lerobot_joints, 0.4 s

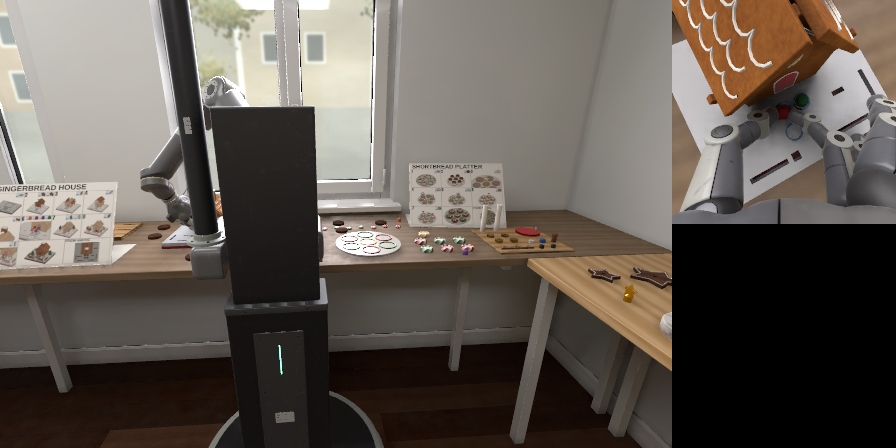R joints -28 52 34 98 -95 75 -158, 534 367 50, 46 -32 -83, -52 -85 4, 11, tips 0 -19 176, 30 111 167, 0 15 178, -30 110 168. Torso joints 764. Base. Camera -809 -78 505, 94 -8 -32, -9 -100 -1
{"j1.pos": -27.8, "j2.pos": 51.5, "j3.pos": 33.6, "j4.pos": 97.6, "j5.pos": -94.6, "j6.pos": 75.3, "j7.pos": -158.4, "grip.pos": 8, "thumb_x.pos": 0.0, "thumb_y.pos": -19.5, "thumb_z.pos": 176.0, "index_x.pos": 30.3, "index_y.pos": 111.0, "index_z.pos": 167.1, "middle_x.pos": 0.0, "middle_y.pos": 15.3, "middle_z.pos": 178.1, "ring_x.pos": -30.3, "ring_y.pos": 110.2, "ring_z.pos": 167.9, "t1.pos": 764.0, "forward.pos": 0.0, "left.pos": 0.0, "turn_left.pos": 0.0}

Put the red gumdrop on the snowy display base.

{"j1.pos": -27.8, "j2.pos": 51.6, "j3.pos": 33.6, "j4.pos": 97.6, "j5.pos": -94.5, "j6.pos": 75.3, "j7.pos": -158.4, "grip.pos": 7, "thumb_x.pos": 0.0, "thumb_y.pos": -20.5, "thumb_z.pos": 176.0, "index_x.pos": 30.3, "index_y.pos": 112.0, "index_z.pos": 166.7, "middle_x.pos": 0.0, "middle_y.pos": 14.3, "middle_z.pos": 178.1, "ring_x.pos": -30.3, "ring_y.pos": 110.1, "ring_z.pos": 168.0, "t1.pos": 763.9, "forward.pos": 0.1, "left.pos": 0.0, "turn_left.pos": 0.0}
